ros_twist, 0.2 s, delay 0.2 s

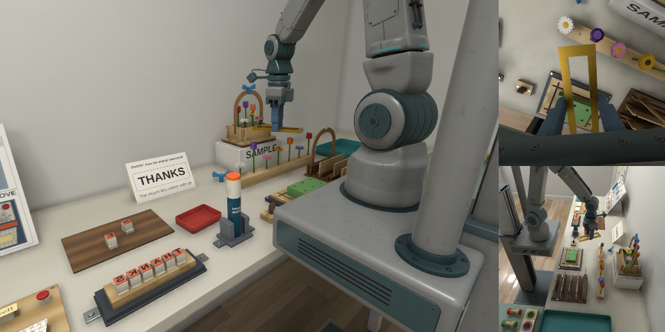R 419 -60 219, 0 -1 -100, 48 -88 1, 43. Base. Camera -141 550 385, 71 -62 -34, -66 -75 0

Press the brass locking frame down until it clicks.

twist: {linear: {x: -0.038, y: 0.241, z: 0.002}, angular: {x: -0.01, y: 0.01, z: 0.57}}
gripper: {position: 0.034}
cmd_vel: {linear: {x: 0.000, y: 0.000}, angular: {z: 0.00}}
